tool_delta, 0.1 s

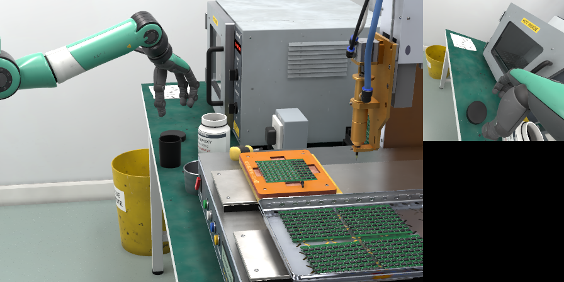R -100 595 1837, 3 100 0, 59 -2 80, 82, tips 21 7 153, 30 109 155, 6 109 154. Camera 702, 0 36 93, 100 0 0

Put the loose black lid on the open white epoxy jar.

R512513511502502495501t500500500i500500500m500500500
